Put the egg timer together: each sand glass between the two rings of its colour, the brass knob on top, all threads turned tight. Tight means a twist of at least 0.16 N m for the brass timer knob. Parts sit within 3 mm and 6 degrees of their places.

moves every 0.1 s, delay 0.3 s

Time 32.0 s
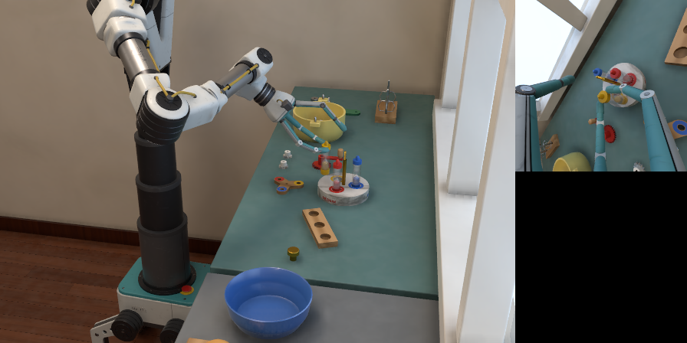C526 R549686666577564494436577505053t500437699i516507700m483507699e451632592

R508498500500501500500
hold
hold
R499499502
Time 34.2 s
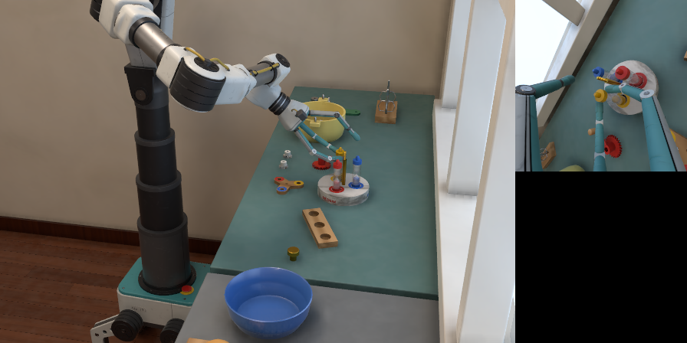C526 R557694668576564493436577507051t500437699i516506699m484505698e470615596

R499492501
R500486501
R500482501
R500482502
R499486502
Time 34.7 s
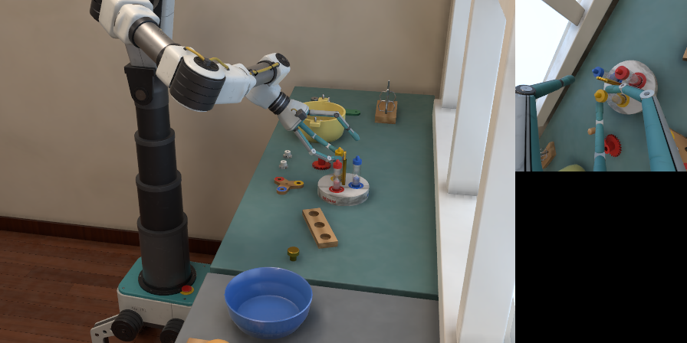C526 R557693668576565493436576507052t500437699i516507699m484506699e470615596

R499491502
hold
hold
hold
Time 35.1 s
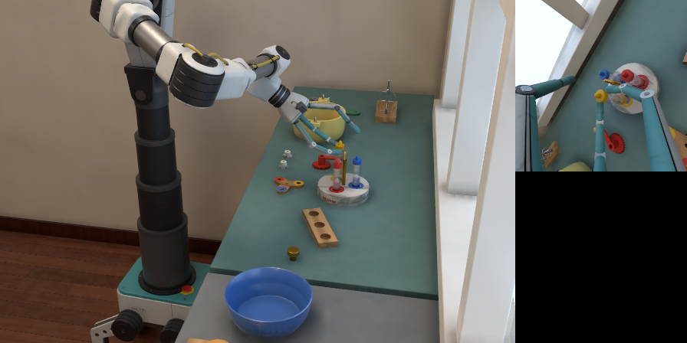C526 R557688668576565493436576507052t500437699i516507699m484506699e470612595

R500501501499500499500
R500504502
R500508502498500499500
R500510502498500499500e503502503
R500512502e508494504
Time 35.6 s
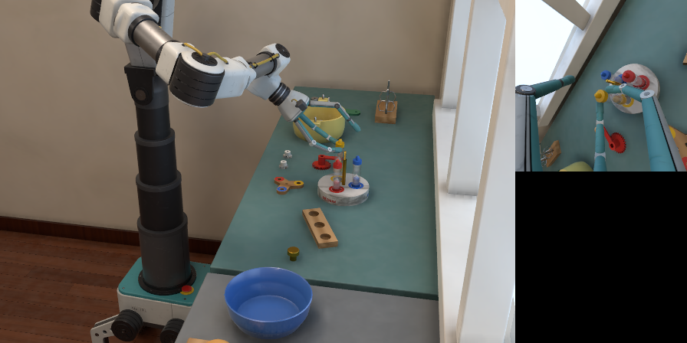C526 R557687668576564493436577506052t500437699i516507699m484506699e470612595

R500511502e515482506
R499511503e521472509
R499510502e525464512
R499509500e524465514
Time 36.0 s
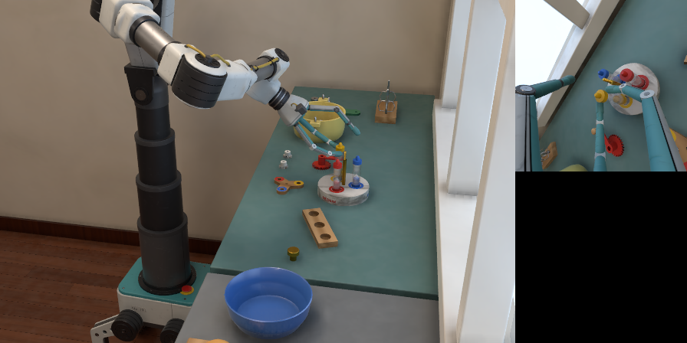C526 R557691668577563492437577505052t500437699i516507699m484506699e471613596

R500507499e520470513
Re512482509
hold
hold
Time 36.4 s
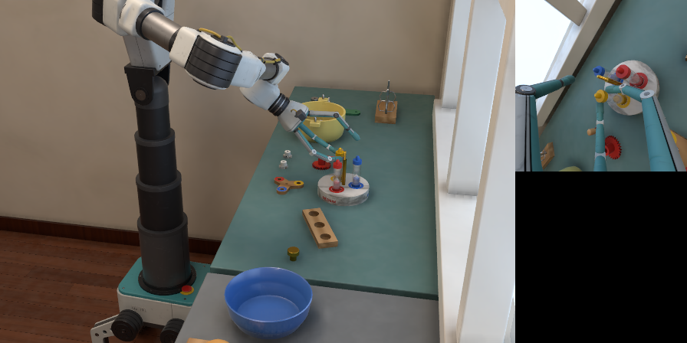C526 R557695668577563492437578505052t500437699i516507699m484507699e480603601

hold
R499500501
Ri506503500m494503500
Ri505503499m495503499
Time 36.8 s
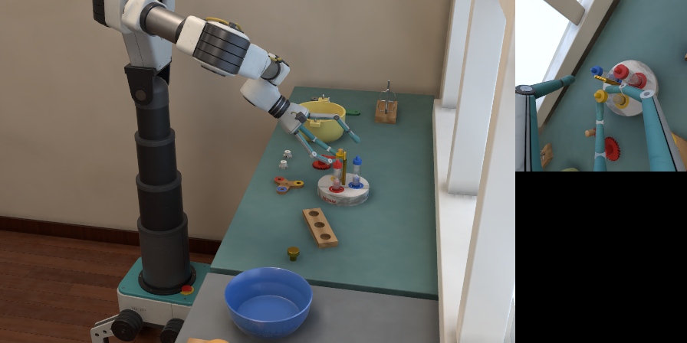C526 R557696668577563491437577505052t500437699i516507699m484506699e483598603

Rm496503499
Ri506504500m495505500
Ri506505501m495505501
Ri504504501
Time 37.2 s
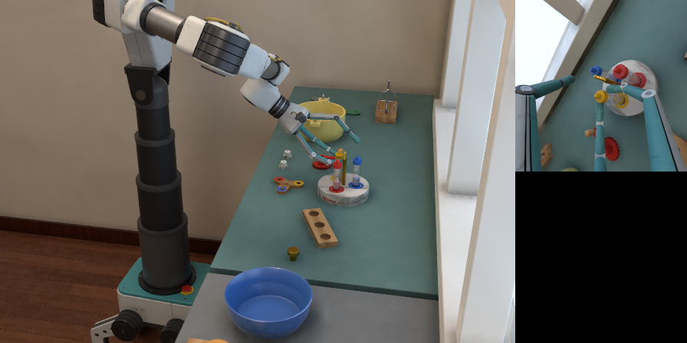C526 R557696668577563491437577505057t500437699i519509699m480508699e483598603

hold
Ri500501500
hold
hold
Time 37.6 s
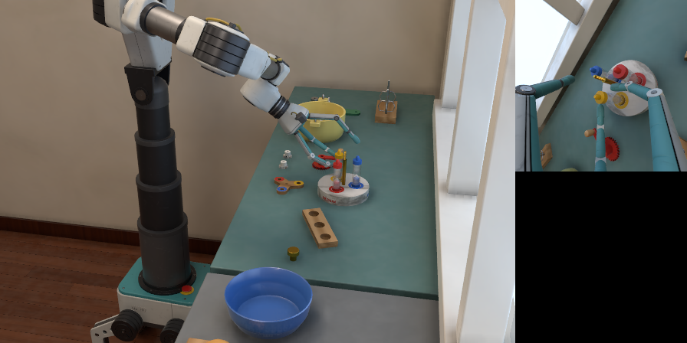C526 R557696668577563491437577505066t500437699i525513699m476513699e483598603

R499494501t500506500i503502500m497503500
R499489501t500512500
R498480502t500513500
R497474503501502501500t500512500e498482496
R493471506503505505500t500512500e500478499
R489472510505509509500t500512500e503478501
